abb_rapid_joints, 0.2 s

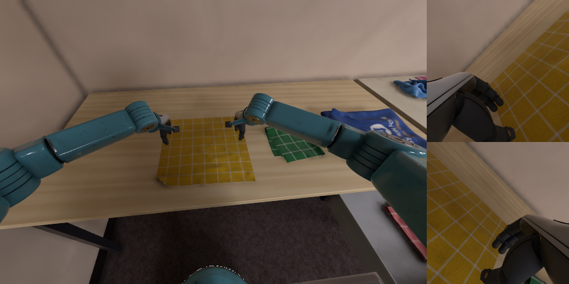R joints 71 32 -73 87 36 -70 58, 615 -161 853, -1 0 -100, 100 -2 -1, 40, tips 15 19 124, 21 74 126, 4 74 125. L joints 76 29 -81 85 38 -65 62, 621 132 853, 2 0 -100, -100 3 -2, 40, tips 15 -19 125, 21 -74 125, 4 -74 125. Torso joints 277. Base. Head -6 49. Camera 158 -8 1329, 66 -7 -75, -10 -99 0
T_ROB_R: MoveAbsJ [71.0,31.5,-72.5,86.9,36.3,-69.8,58.2], vmax, fine, tool0;
T_ROB_R: g_MoveTo 39.7;
T_ROB_R: Set_thumb [14.8,19.4,124.2];
T_ROB_R: Set_index [21.1,74.1,125.6];
T_ROB_R: Set_middle [4.0,74.1,125.3];
T_ROB_L: MoveAbsJ [76.1,29.1,-80.7,85.1,37.5,-65.1,61.8], vmax, fine, tool0;
T_ROB_L: g_MoveTo 39.9;
T_ROB_L: Set_thumb [14.6,-19.5,124.6];
T_ROB_L: Set_index [20.9,-74.4,125.2];
T_ROB_L: Set_middle [4.2,-74.3,125.3];
Set_torso [276.9];
Set_base [0.0,0.0,0.0];
Set_head [-5.7,48.7];

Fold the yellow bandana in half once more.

T_ROB_R: MoveAbsJ [70.3,31.3,-72.7,86.2,35.6,-69.0,58.4], vmax, fine, tool0;
T_ROB_R: g_MoveTo 40.2;
T_ROB_R: Set_thumb [15.0,18.8,124.3];
T_ROB_R: Set_index [21.0,73.9,125.6];
T_ROB_R: Set_middle [4.1,74.0,125.2];
T_ROB_L: MoveAbsJ [75.4,28.7,-80.8,84.2,36.9,-64.3,61.8], vmax, fine, tool0;
T_ROB_L: g_MoveTo 40.4;
T_ROB_L: Set_thumb [14.7,-19.2,124.7];
T_ROB_L: Set_middle [4.2,-74.8,125.3];
Set_base [-0.1,-0.1,0.0];
